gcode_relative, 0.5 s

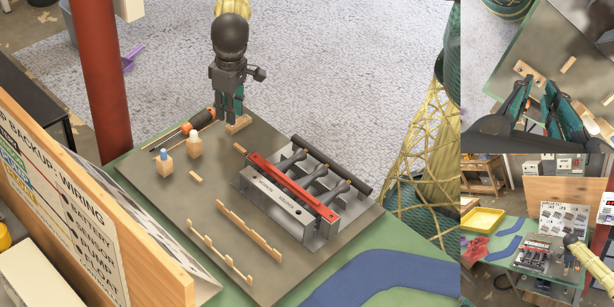R 520 -542 80, 0 0 -100, 100 9 0, 26. Camera 1481 72 1108, -59 -37 -72, -54 84 1

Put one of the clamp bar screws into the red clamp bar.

G91 G1 X-1.3 Y-1.3 Z-24.0
